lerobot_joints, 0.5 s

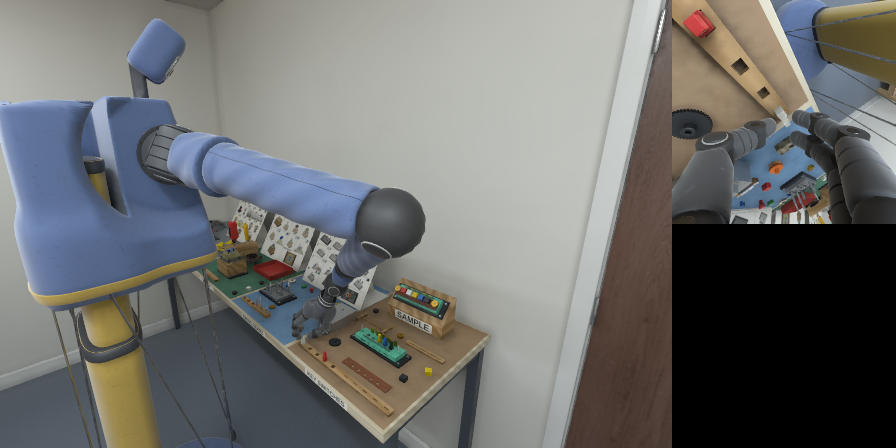R joints 63 74 -107 125 -42 -2 -13, 390 -292 49, -13 49 -86, -76 51 41, 18, tips 0 -21 177, 15 20 178, -15 19 178. Torso joints 912. Base. Camera -179 -1102 720, 64 72 -26, 75 -67 -1
{"j1.pos": 63.2, "j2.pos": 74.3, "j3.pos": -107.1, "j4.pos": 125.1, "j5.pos": -42.2, "j6.pos": -2.1, "j7.pos": -12.8, "grip.pos": 12, "thumb_x.pos": 0.0, "thumb_y.pos": -21.4, "thumb_z.pos": 177.0, "index_x.pos": 15.2, "index_y.pos": 19.6, "index_z.pos": 178.2, "middle_x.pos": -15.2, "middle_y.pos": 19.1, "middle_z.pos": 177.8, "t1.pos": 911.7, "forward.pos": 0.0, "left.pos": 0.0, "turn_left.pos": 0.0}

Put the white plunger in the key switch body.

{"j1.pos": 63.2, "j2.pos": 74.4, "j3.pos": -107.1, "j4.pos": 125.1, "j5.pos": -42.2, "j6.pos": -2.1, "j7.pos": -12.8, "grip.pos": 4, "thumb_x.pos": 0.0, "thumb_y.pos": -14.3, "thumb_z.pos": 177.0, "index_x.pos": 15.2, "index_y.pos": 14.6, "index_z.pos": 178.2, "middle_x.pos": -15.2, "middle_y.pos": 13.7, "middle_z.pos": 178.1, "t1.pos": 911.7, "forward.pos": 0.0, "left.pos": 0.0, "turn_left.pos": 0.0}
